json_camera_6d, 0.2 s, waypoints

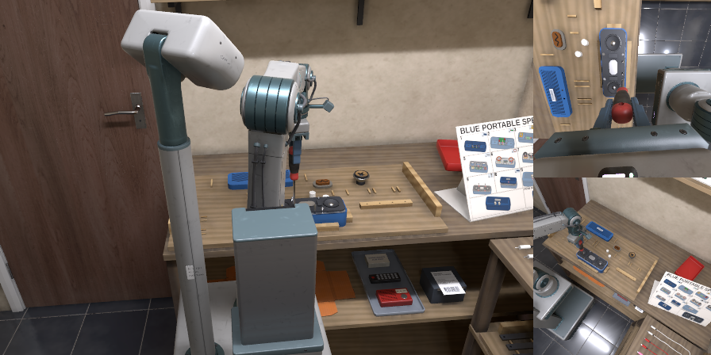R 78 -60 1232, 1 87 50, 18 49 -86, 31. Base. Camera 820, -2 -87 -49
{"arm": {"position": [0.078, -0.060, 1.232], "rotation": [0.984, -0.095, 0.151, 0.178, 0.486, -0.855], "gripper": 0.031}, "base": [0.000, 0.000, 0.000]}

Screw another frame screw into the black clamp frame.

{"arm": {"position": [0.078, -0.055, 1.234], "rotation": [0.885, -0.234, 0.402, 0.466, 0.432, -0.773], "gripper": 0.000}, "base": [0.000, 0.000, 0.000]}
